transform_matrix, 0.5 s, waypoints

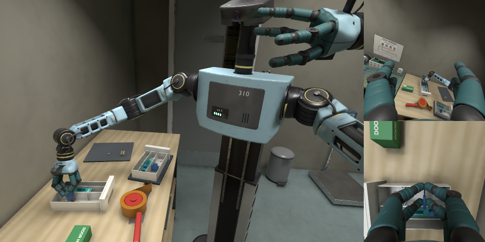R 493 -502 92, 20 15 -97, 59 -80 0, 0, tips 19 -6 130, 19 7 130, -19 9 131, -19 -9 131. L 381 136 691, 48 -87 -7, -80 -47 38, 112, tips 19 66 131, 19 -66 131, -19 -66 131, -19 66 131. Base. Camera 800 223 679, -78 -50 -37, -55 83 4
right matrix: 0.779 0.593 0.204 0.493 0.573 -0.805 0.152 -0.502 0.254 -0.002 -0.967 0.092; gripper: 0.000; thumb: 0.019 -0.006 0.130; index: 0.019 0.007 0.130; middle: -0.019 0.009 0.131; ring: -0.019 -0.009 0.131
left matrix: 0.369 -0.796 0.481 0.381 0.127 -0.469 -0.874 0.136 0.921 0.383 -0.072 0.691; gripper: 0.112; thumb: 0.019 0.066 0.131; index: 0.019 -0.066 0.131; middle: -0.019 -0.066 0.131; ring: -0.019 0.066 0.131
base: 0.000 0.000 0.000

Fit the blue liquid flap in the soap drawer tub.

right matrix: 0.779 0.593 0.204 0.493 0.573 -0.805 0.151 -0.503 0.254 0.000 -0.967 0.079; thumb: 0.019 -0.005 0.130; index: 0.019 0.003 0.129; middle: -0.019 0.005 0.129; ring: -0.019 -0.005 0.129
